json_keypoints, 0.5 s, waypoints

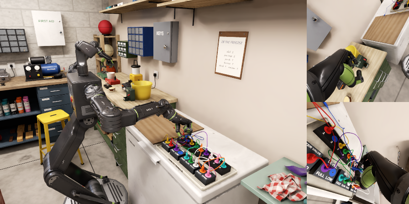R 418 -568 139, 0 -50 -86, 100 -3 2, 1, tips 18 34 106, 19 55 108, 7 45 62, -11 43 56, -22 42 51. L 294 396 373, 0 2 -100, -87 49 1, 11, tips 18 -28 106, 17 -66 108, 6 -43 74, -10 -40 66, -21 -39 59. Base. Camera -190 -1291 686, 46 82 -34, 87 -49 0
{"right": {"points": [417.8, -507.9, 243.2, 407.6, -567.9, 139.2, 428.6, -568.7, 139.7], "thumb": [17.6, 34.3, 106.4], "index": [18.7, 55.3, 108.0], "middle": [6.5, 45.4, 62.4], "ring": [-10.5, 42.5, 55.8], "little": [-22.0, 41.7, 50.6]}, "left": {"points": [294.2, 394.1, 493.3, 280.6, 403.8, 373.4, 307.8, 388.4, 373.1], "thumb": [17.5, -28.3, 106.4], "index": [17.3, -65.8, 107.9], "middle": [6.5, -43.4, 74.5], "ring": [-9.7, -40.5, 65.8], "little": [-21.0, -39.2, 59.4]}, "base": [0.0, 0.0, 0.000]}

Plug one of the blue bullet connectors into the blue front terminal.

{"right": {"points": [394.9, -514.3, 184.2, 387.4, -583.1, 85.6, 407.4, -582.8, 85.9], "thumb": [18.1, 41.4, 102.8], "index": [20.7, 48.4, 103.5], "middle": [6.6, 44.6, 62.9], "ring": [-10.8, 42.8, 55.6], "little": [-21.6, 41.7, 50.6]}, "left": {"points": [294.4, 394.1, 493.2, 280.6, 403.9, 373.4, 308.2, 388.3, 373.1], "thumb": [17.5, -28.4, 106.4], "index": [17.3, -65.9, 107.9], "middle": [5.7, -43.5, 75.1], "ring": [-9.7, -40.4, 65.8], "little": [-21.6, -39.4, 59.3]}, "base": [-0.1, 0.0, 0.000]}
